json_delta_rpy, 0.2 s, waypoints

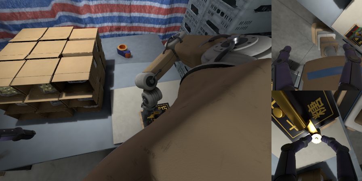R 171 -277 143, 0 0 -100, -32 95 0, 19, tips 0 -19 145, 0 17 146. L 254 128 548, 0 0 -100, 0 -100 0, 126, tips 0 75 146, 0 -74 147. Base. Head -48 56. Camera 62 -54 774, 37 -42 -83, -74 -67 0

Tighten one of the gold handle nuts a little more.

{"right": {"position": {"x": -0.4, "y": 0.0, "z": 0.1}, "rotation": {"roll": 0.0, "pitch": 0.0, "yaw": -0.6}, "grip": 0.04, "thumb": {"thumb_x": 0.0, "thumb_y": 22.9, "thumb_z": -10.6}, "index": {"index_x": 0.0, "index_y": -34.8, "index_z": -18.9}}, "left": {"position": {"x": 0.4, "y": 0.7, "z": -0.3}}, "base": {"forward": 0.4, "left": 0.1, "turn_left": 0.0}, "head": {"pan": 0.7, "tilt": -0.1}}
